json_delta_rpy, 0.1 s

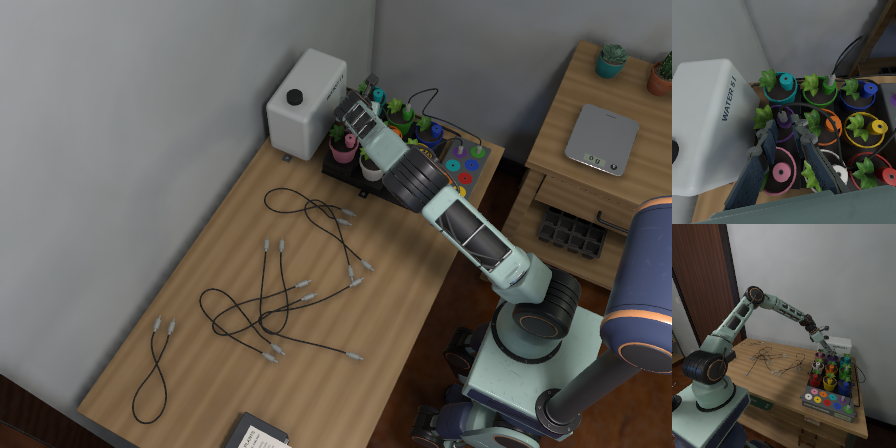R 605 -400 187, 16 -60 -78, -97 -26 0, 24. Base. Camera 179 608 1511, 22 -44 -87, -89 -46 0

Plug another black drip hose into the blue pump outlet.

{"arm": {"position": {"x": -6.0, "y": 20.5, "z": 2.1}, "rotation": {"roll": 4.4, "pitch": 2.8, "yaw": 0.5}}}
